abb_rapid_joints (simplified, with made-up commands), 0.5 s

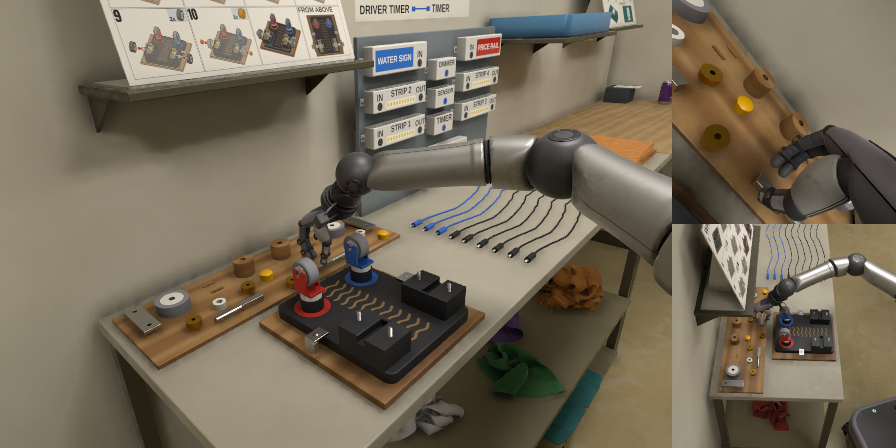R joints 105 61 66 70 -100 -50 35, 612 -408 32, 0 0 -100, 94 -33 0, 20, tips 12 23 105, 19 56 105, 5 56 105, -8 34 56. Torso joints 703. Base. Camera 250 250 426, 40 -82 -40, -91 -42 -5
MoveAbsJ [104.7,61.4,65.8,70.4,-100.1,-49.5,35.0], v10, fine, tool0;
g_MoveTo 20.4;
Set_thumb [12.3,22.9,104.7];
Set_index [19.5,56.2,105.4];
Set_middle [5.1,55.6,105.1];
Set_ring [-8.2,33.8,55.6];
Set_torso [702.6];
Set_base [0.0,0.0,0.0];

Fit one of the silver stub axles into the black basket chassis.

MoveAbsJ [103.0,61.1,64.7,70.3,-100.8,-47.2,36.6], v40, fine, tool0;
g_MoveTo 18.9;
Set_thumb [12.3,25.3,104.7];
Set_index [19.5,54.3,105.4];
Set_middle [5.1,53.7,105.1];
Set_ring [-8.2,33.8,54.9];
Set_base [0.1,-0.2,0.0];
